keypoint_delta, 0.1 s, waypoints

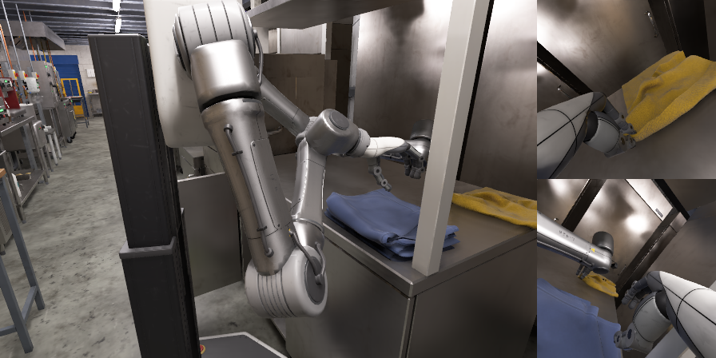R 312 246 699, 46 88 9, 87 -47 17, 48, tips 13 19 134, 25 83 135, 6 83 135, -11 84 131. L 574 373 939, 7 100 4, -84 8 -53, 0, tips 17 -43 135, 26 -53 135, 9 -54 136, -11 -51 131. Base. Camera 1280, -1 32 95, 100 2 0

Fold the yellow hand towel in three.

R499501500499501498506496500t499500500i500500500r500499500 L493500514495501499503500503t505465482i493520490m497512494 B500500500
